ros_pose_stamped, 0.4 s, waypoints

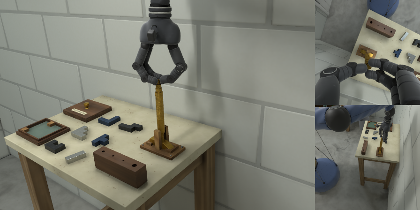R 867 -53 214, -9 2 -100, -24 97 4, 0, tips 0 -12 158, 15 11 160, -15 5 158. Camera 187 -532 509, 74 54 -40, 56 -83 -7
pose: {position: {x: 0.8668, y: -0.0535, z: 0.2141}, orientation: {x: 0.122, y: -0.991, z: -0.017, w: 0.043}}
gripper: {position: 0.0000}
thumb: {thumb_x: 0.0000, thumb_y: -0.0121, thumb_z: 0.1576}
index: {index_x: 0.0152, index_y: 0.0109, index_z: 0.1599}
middle: {middle_x: -0.0152, middle_y: 0.0047, middle_z: 0.1576}

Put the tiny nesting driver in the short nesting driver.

pose: {position: {x: 0.8650, y: -0.0563, z: 0.2132}, orientation: {x: -0.232, y: -0.972, z: -0.033, w: 0.035}}
thumb: {thumb_x: 0.0000, thumb_y: -0.0078, thumb_z: 0.1552}
index: {index_x: 0.0152, index_y: 0.0046, index_z: 0.1573}
middle: {middle_x: -0.0152, middle_y: 0.0054, middle_z: 0.1577}
